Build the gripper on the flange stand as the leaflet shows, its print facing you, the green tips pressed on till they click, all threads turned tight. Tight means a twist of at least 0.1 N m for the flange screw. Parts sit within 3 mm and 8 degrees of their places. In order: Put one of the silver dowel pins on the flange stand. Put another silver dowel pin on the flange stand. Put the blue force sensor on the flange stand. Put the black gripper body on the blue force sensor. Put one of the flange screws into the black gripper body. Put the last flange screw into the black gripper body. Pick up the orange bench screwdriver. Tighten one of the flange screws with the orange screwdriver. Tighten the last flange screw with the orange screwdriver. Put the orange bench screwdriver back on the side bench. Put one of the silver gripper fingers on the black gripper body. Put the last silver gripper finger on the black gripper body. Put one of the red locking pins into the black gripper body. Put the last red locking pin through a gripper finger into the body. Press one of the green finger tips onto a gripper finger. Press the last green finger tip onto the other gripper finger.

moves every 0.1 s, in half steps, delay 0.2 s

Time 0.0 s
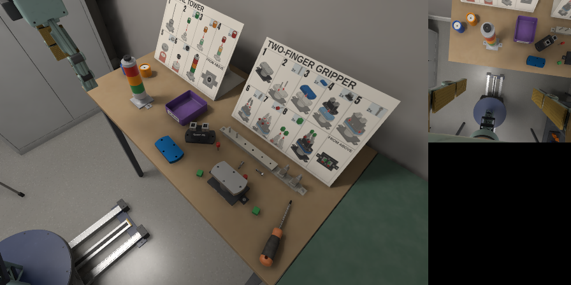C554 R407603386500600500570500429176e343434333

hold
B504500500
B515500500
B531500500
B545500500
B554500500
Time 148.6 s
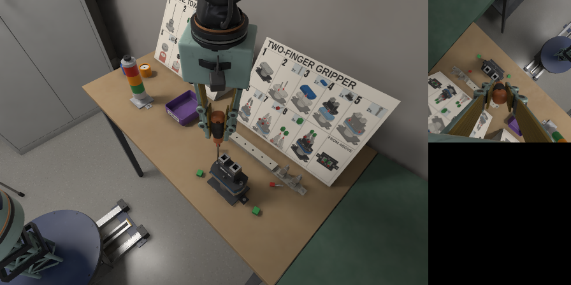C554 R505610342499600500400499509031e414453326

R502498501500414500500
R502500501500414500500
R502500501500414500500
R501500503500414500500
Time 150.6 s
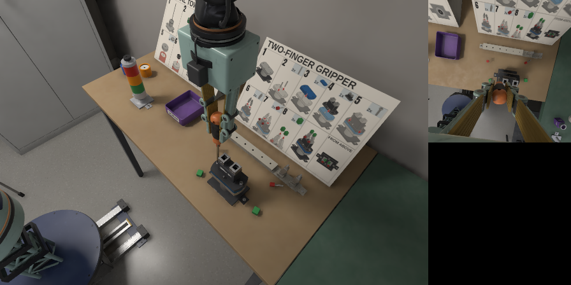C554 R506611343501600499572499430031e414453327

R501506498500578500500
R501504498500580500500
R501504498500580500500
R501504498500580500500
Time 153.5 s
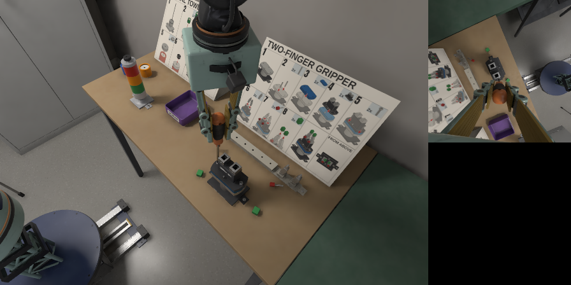C554 R506611341498600500402498478031e415454326

R500442500
R502404501500502500500
R501402498498496499500
R509426495495488496500
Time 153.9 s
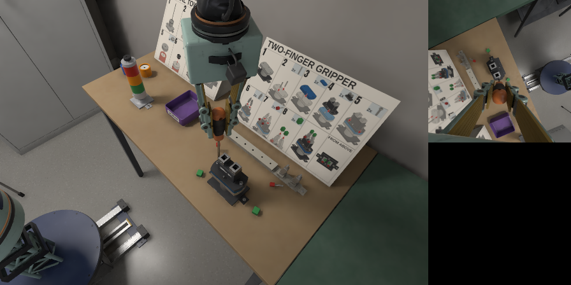C554 R506604342499600500402499480031e413452326

R522456485489466484500
R536488476481442472500
R548526470474422465500
R552546466471410461500
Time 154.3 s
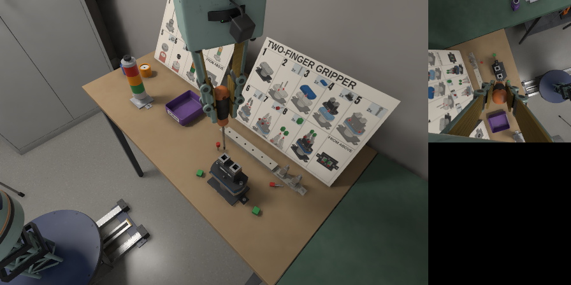C554 R509591339507600496407505463031e405446325

R553558462476416459500
R551562457487432460500
R546566454504458460500
R542570453518482462500
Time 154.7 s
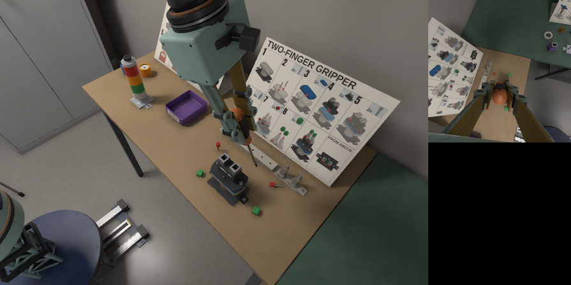C554 R520600332536593492446514417031e402444325

R538570451528496466500
R535574450528498466500
R533578444518484464500
R530576441501460461500
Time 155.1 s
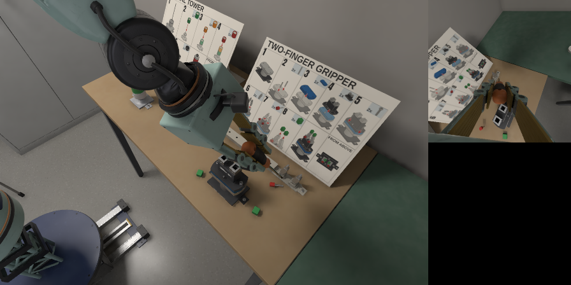C554 R528613324556583506462532413031e410448314

R524576445490444458500
R518572449488444458500
R514568452490448457500
R511566455493454456500
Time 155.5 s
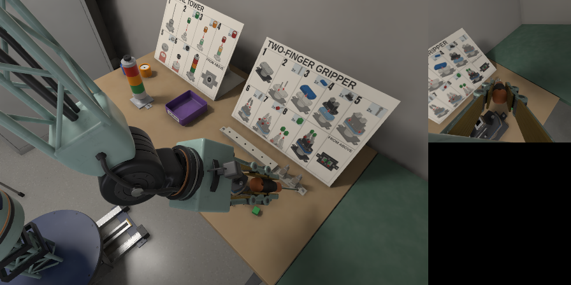C554 R535630312572564526499540408031e426464297

R509560458497458455500
R507558459499462456500
R505556459499466456500
R504556460499470456500
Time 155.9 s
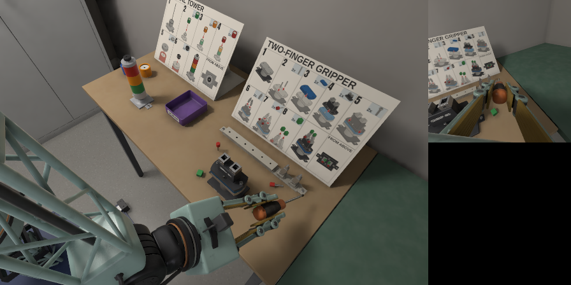C554 R538642303577544547537528412031e441488275

R503556462502474455500
R500558465502476455500
R498560469502482460500
R497562477503486468500
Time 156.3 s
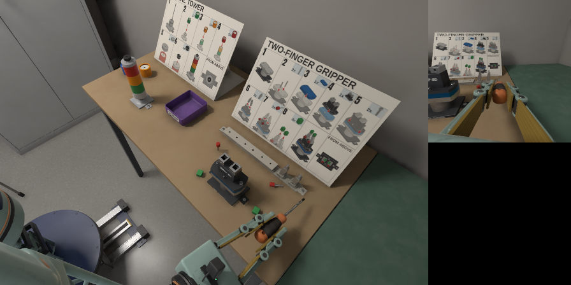C554 R539653295575522562561513422031e450515255

R497552486502494479500
R498536495
R498516499
hold
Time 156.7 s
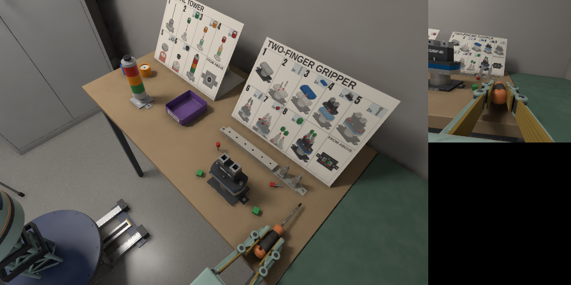C554 R539664291571507570570501428031e454542243

hold
hold
hold
R500504500500498500500
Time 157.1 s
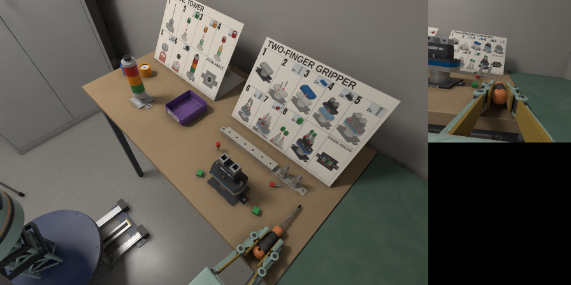C554 R539665291572507569569500427031e454544243

R502508501
R502508501
R499506502
hold
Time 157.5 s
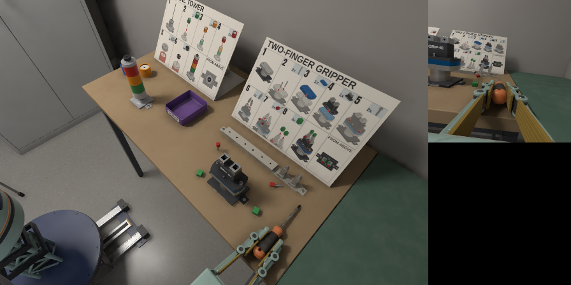C554 R539666291571507570570500428031e455544243

hold
hold
R500502500500498500519
hold
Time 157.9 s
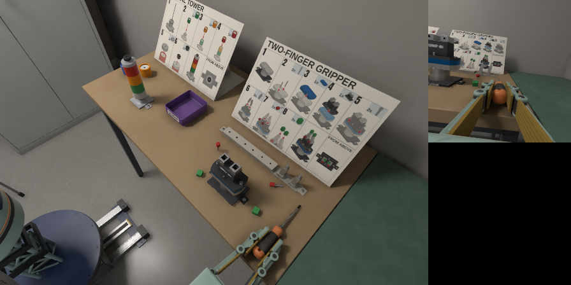C554 R539666291572507569569500428031e455545243

hold
hold
hold
hold
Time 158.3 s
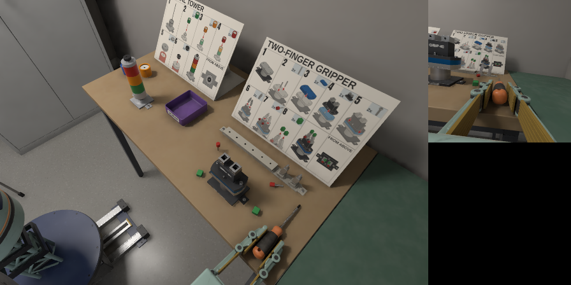C554 R539667291571506570570500428041e455546243

R500494500
R500480500
R501460503498502504500
R505440509494508513500
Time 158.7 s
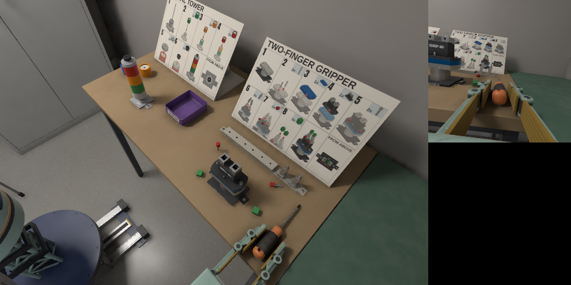C554 R539666291572507570570500428050e455546243

R511434516492514525480
R516446524489520536500
R519466528488526543500
R521474533487530546500
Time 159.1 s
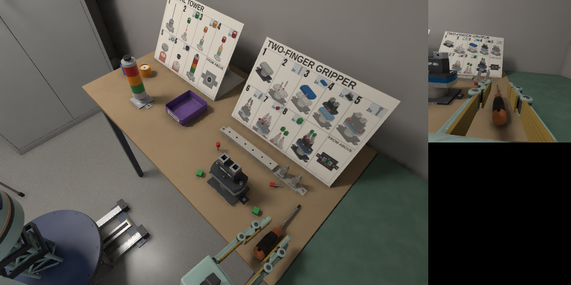C554 R540654293575517564564505423042e452529248

R524478536486536548500
R525478539484540552500
R526482542487546551500
R526480542489550550500
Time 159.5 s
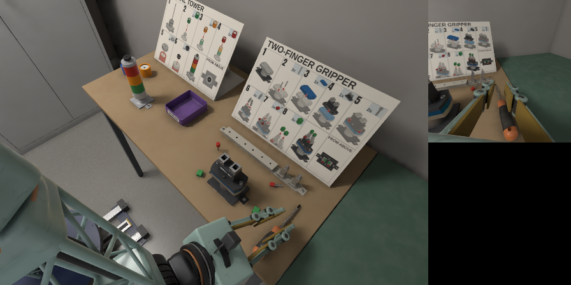C554 R545649300577545545542517411030e448502267

R525484543490548548500
R526484546486542544500
R526486546481532540500
R527488549473518538500
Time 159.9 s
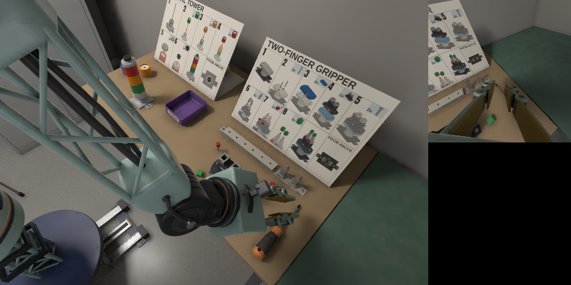C554 R550646308568570520508521402030e441482293

R529488545469510537500
R531490544472510536500
R538486538476518535500
R534494538489534535500
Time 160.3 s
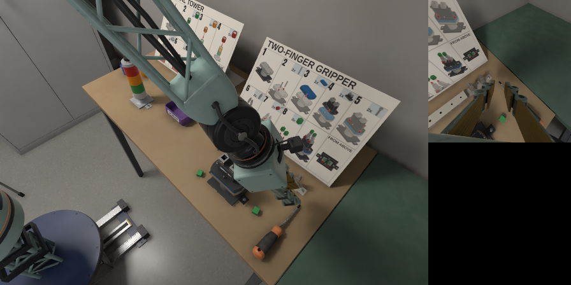C554 R553645317552585502494506400030e439478313

R532500547504556532500
R529506543517570531500
R529514545523570532500
R524524541525560528500
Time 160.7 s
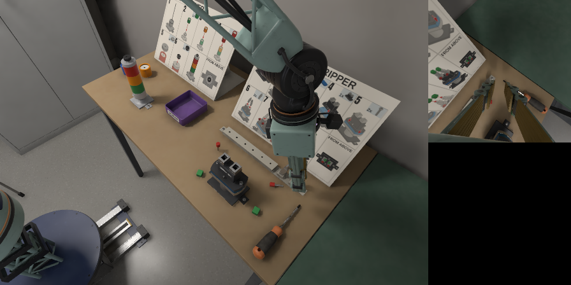C554 R560643327524596487465496407030e445489325

R520538530522544520500
R512546518516528513500
R508550508510514507500
R503548503
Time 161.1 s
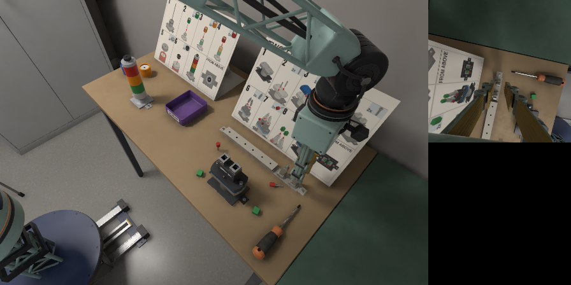C554 R564648335502600496432499427030e456510326

R502536501
R503520499502500496470
R501508498
hold
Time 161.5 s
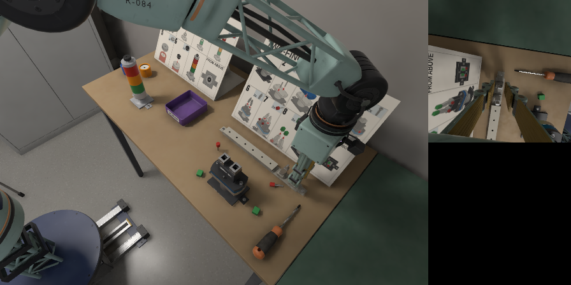C554 R565656335499600499429499429030e460519325

hold
hold
hold
R500500500
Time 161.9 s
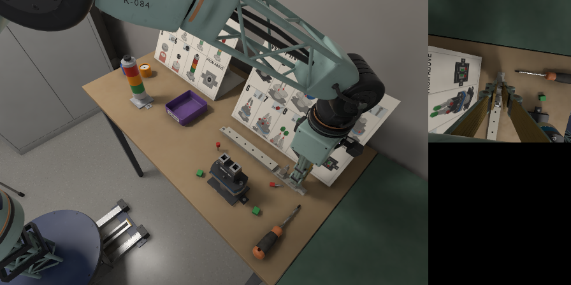C554 R565657335500600500429500429012e460518324

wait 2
R500488500
R500472500500498500500
R494452499500490500500
R487440499501478503500
R475440498501458503500
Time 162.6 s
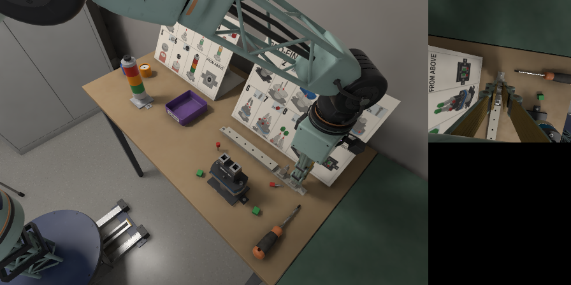C554 R565653335501600500430500428012e460517324

R466446498501438503500
R458454497499424502500
R456458496498420504500
R454462496498418504500
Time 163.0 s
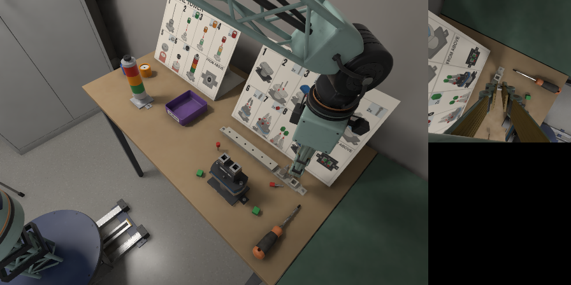C554 R559641335501600501459501409012e455505323

R455464498500416504500
R453464497500416504500
R453466497499416502500
R453468497499416502500
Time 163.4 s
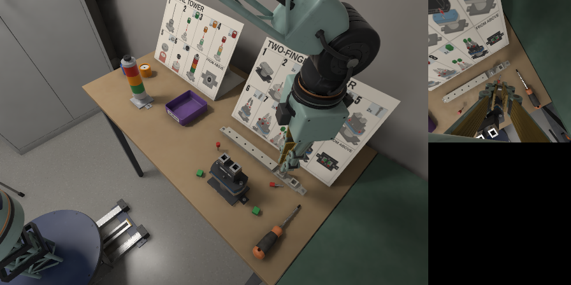C554 R550634334501600500518500402012e448493323

R453470497499418502500
R456474496500418504500
R454474496500416504500
R454476496501416503500
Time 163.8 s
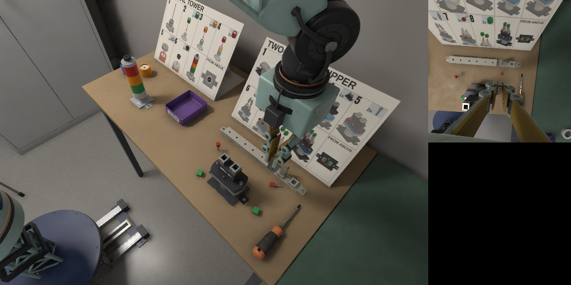C554 R540627333501600500571499429012e440482323

R453476497499416502500
R455478498499416502500
R455482498499416502500
R454484496499418502500
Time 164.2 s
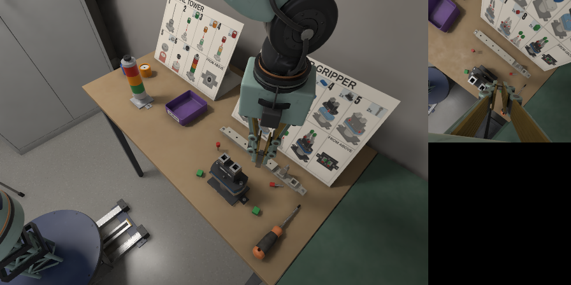C554 R532623333501600501597499475012e434473322

R456486496499418502500
R456488496499422502500
R462494497499430502500
R470500498501448503500
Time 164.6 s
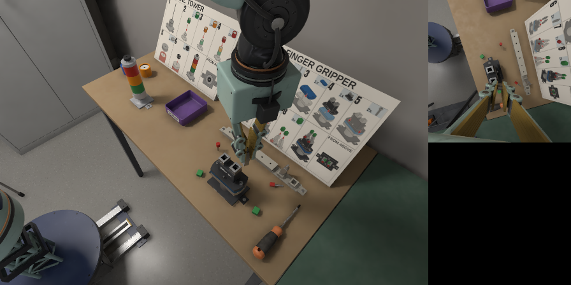C554 R522619332501600500591499542012e427465321

R483508499501466503500
R492512499501484503500
R498510499499494502500
R500506500
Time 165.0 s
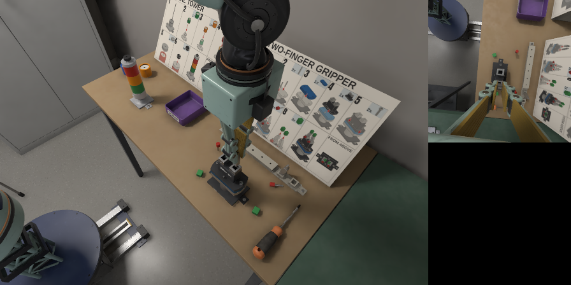C554 R516619331501600501573499568012e424462321

hold
hold
hold
R500502500
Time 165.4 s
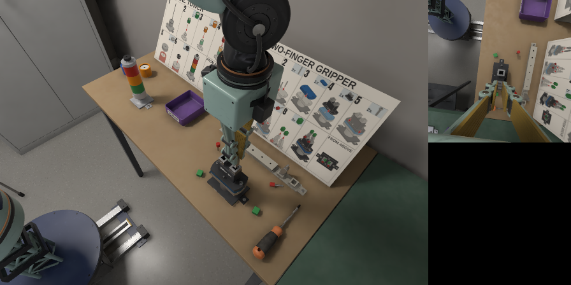C554 R516621331500600500571500570012e425463321

R500506500502502501500
R501508498
R501510498
R500512500
R500512500
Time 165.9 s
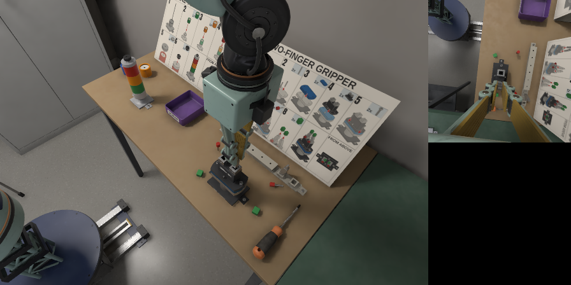C554 R516622331499600501572500570012e425463321

R500512500
R500510500
R500512500
R500512500
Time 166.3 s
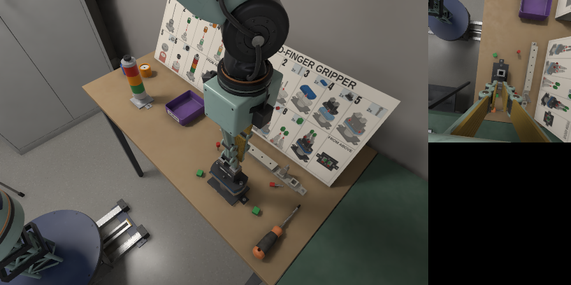C554 R516624331500600501572500570012e426464321

R500508500
hold
R500500500
hold
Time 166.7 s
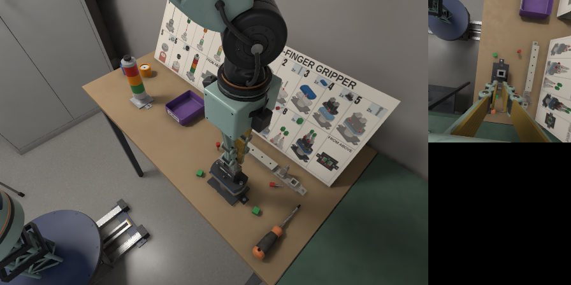C554 R516627331499600501572500570012e427465321

hold
R500500500500500500513
hold
hold
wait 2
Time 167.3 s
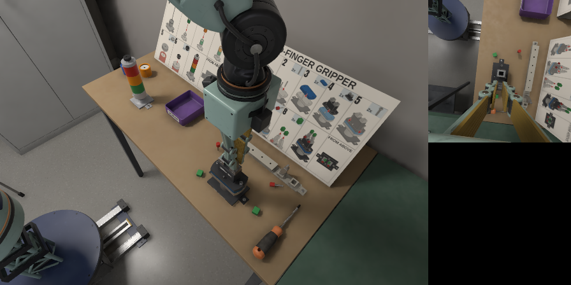C554 R516627331500600501572499570018e427465321

hold
R500494500
R500482500
R504460502
R512438503501500498500
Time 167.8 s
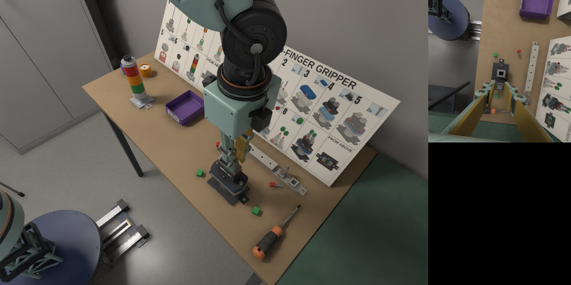C554 R516626331500600501572499570026e427465321

R527428507500500496504
R545428513501500494500
R562448518501500494500
R574474521500500496500
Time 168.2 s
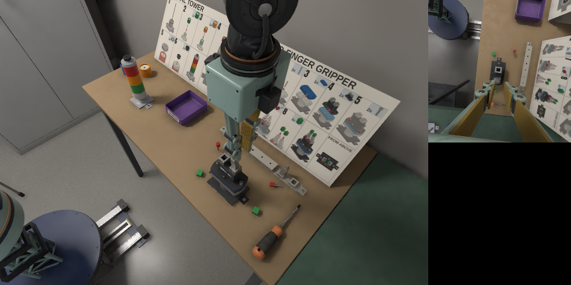C554 R520613332502600501572497570026e423461321

R581508524
R583536525
R580568521500500500500
R578596521500500500500
